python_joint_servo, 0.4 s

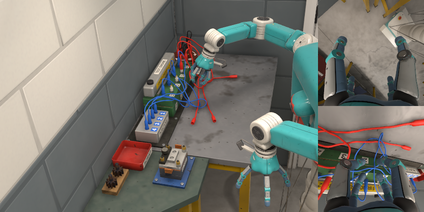R joints 46 78 -35 111 74 -80 -5, 496 -389 932, 38 2 -92, 63 72 28, 39, tips 0 -26 123, 26 0 123, 0 26 123, -26 0 123. L joints 118 97 -109 133 -72 78 -38, 328 346 984, 0 -1 -100, -1 -100 1, 126, tips 0 73 123, 73 0 123, 0 -73 123, -73 0 123. Torso joints 390. Base. Camera 528 1243 1881, 8 -83 -55, -100 -4 -9
right.servo_j([0.808, 1.360, -0.603, 1.945, 1.297, -1.401, -0.085])
right.gripper.move(0.039)
right.move_thumb(0.000, -0.026, 0.123)
right.move_index(0.026, 0.000, 0.123)
right.move_middle(0.000, 0.026, 0.123)
right.move_ring(-0.026, 0.000, 0.123)
left.servo_j([2.058, 1.691, -1.899, 2.313, -1.251, 1.359, -0.671])
left.gripper.move(0.126)
left.move_thumb(0.000, 0.073, 0.123)
left.move_index(0.073, 0.000, 0.123)
left.move_middle(0.000, -0.073, 0.123)
left.move_ring(-0.073, 0.000, 0.123)
torso.move(0.390)
base.move(0.000, 0.000, 0.000)

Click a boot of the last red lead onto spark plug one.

right.servo_j([0.953, 1.199, -0.720, 1.831, 1.353, -1.512, -0.576])
